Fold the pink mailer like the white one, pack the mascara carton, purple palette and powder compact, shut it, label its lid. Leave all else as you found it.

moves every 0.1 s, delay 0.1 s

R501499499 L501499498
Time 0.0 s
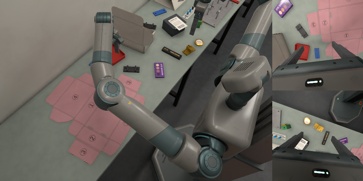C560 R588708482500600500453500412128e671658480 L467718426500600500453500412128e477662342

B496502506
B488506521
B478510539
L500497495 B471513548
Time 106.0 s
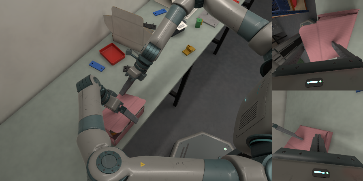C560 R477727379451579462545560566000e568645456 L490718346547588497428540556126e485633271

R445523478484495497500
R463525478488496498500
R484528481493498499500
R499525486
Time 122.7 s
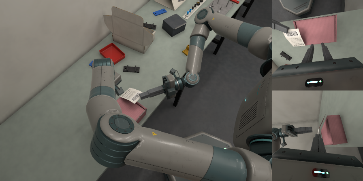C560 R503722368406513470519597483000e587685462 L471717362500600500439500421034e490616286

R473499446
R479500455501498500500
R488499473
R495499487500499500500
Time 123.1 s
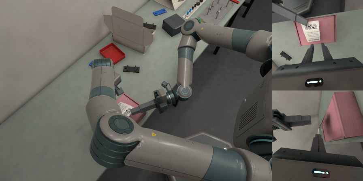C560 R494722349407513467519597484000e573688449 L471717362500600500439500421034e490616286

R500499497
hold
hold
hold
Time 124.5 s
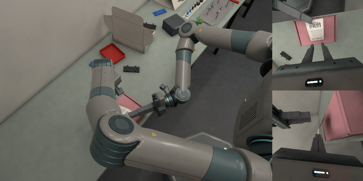C560 R493724348407513467519597484000e573690449 L472719362500600500439500421034e489618286

R499521502505500506500 L507537496
R500519500505500506500 L508539496500502500500
R501515500504500505500 L507536496e493532500
R501509500503500503500 L505527497e494529498
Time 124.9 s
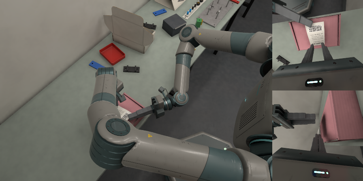C560 R492731349406509467513599489000e575695447 L474732361500600500437500422034e487626287

L503518498e496522498
L501511499e498513501
R501499499 L501508500e499509503
L501506500e500505503
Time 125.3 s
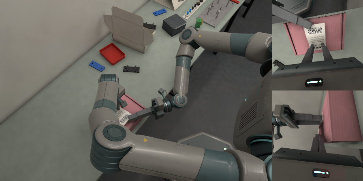C560 R492733349406508467511599492000e575695447 L474738360500600500437500422034e486631286

R502499499500500500514
R502497499 L501506500500500500500
R502496501
R510496504
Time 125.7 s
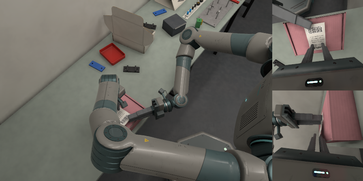C560 R492733348406508467511599492014e575696447 L474738360500600500437500422034e486631286

R521496507500500500506
R535492511
R539486514499500500510 L501505499
R536481513 L502500499
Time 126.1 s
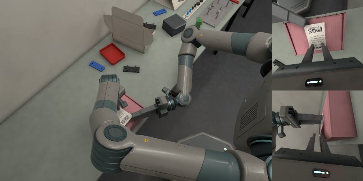C560 R500731351406508467511599492030e580695452 L474738360499600500437500422034e486631286

R530479511 L504495497
R519484506500500501500 L514492489
L523491482
L524497481
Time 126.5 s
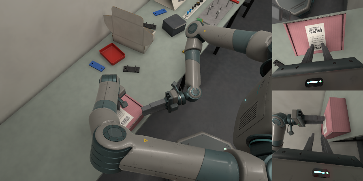C560 R510725355406508467511599491030e584694456 L477737359500600500437500422034e486628283

L517504486
L509509493
L504510498
L502507499
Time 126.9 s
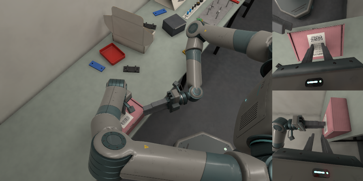C560 R510725355406507467511599491030e585694456 L482739354500600500437500422034e486629280

hold
hold
hold
hold
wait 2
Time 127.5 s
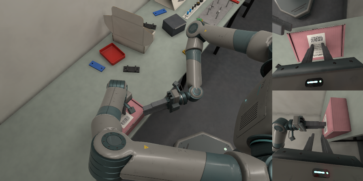C560 R510725355406507467511599491030e585694456 L482739354499600500437500422034e486629280

L501504499e500502504
L502499499e501497503
L504494497e501495500
L513491490
L521491483
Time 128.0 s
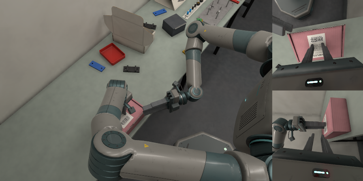C560 R510725355406507467511599491030e585694456 L483738353500600500437500422034e486627279

L523497482
L517504487e498507491
L508509494e496517492
L503512498e496520496
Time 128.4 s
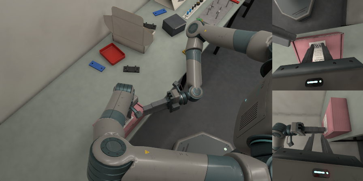C560 R510724355406507467511599491030e585694456 L489738348500600500437500422034e486627275

Le497516497
L501505499
hold
hold
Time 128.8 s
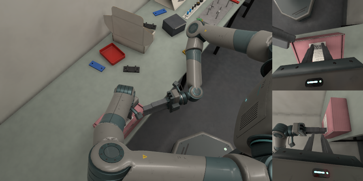C560 R510725355406507467511599491030e585694456 L490739348499600500437500422034e485630274

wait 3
R502494501500500500509 L501492499
R503488501500500500521 L501478498500500499508e503485498
R505482501e496487505 L502459495e505474489
R507479501500500500509 L504445489500500500517
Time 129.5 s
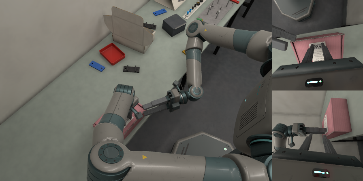C560 R510723355406507467511599491051e584692457 L489735348500600500437500422042e486625272

R507481501 L506438481
R505484501 L507437474499500500511
R503490500 L507443473e512469467
L506454477e511475472
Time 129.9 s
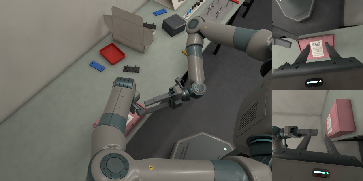C560 R512716356406508467511599491060e584688459 L491714341500600500437500422070e490613260

R501498500 L504471485e507486483
R501499500 Le503494493
hold
L501499500500500500500
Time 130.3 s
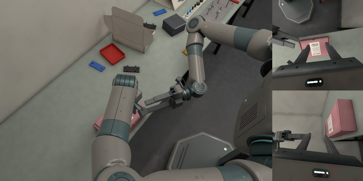C560 R512716356406508467511599491060e584688459 L492704336500600500437500422070e492609256

hold
hold
hold
hold
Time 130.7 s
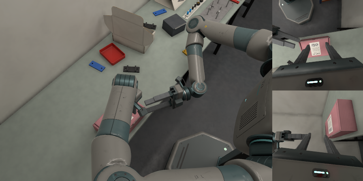C560 R512716356406507467511599491060e584688459 L492704336500600500437500422070e492609255

hold
hold
hold
hold
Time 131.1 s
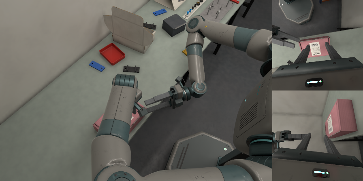C560 R512716356406507467511599491060e584688459 L492704336500600500437500422070e492609255

hold
hold
hold
hold
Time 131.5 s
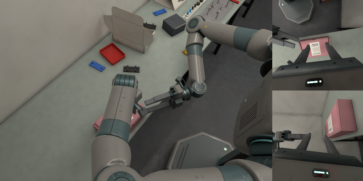C560 R512716356406507467511599491060e584688459 L492704336500600500437500422070e492609256

done
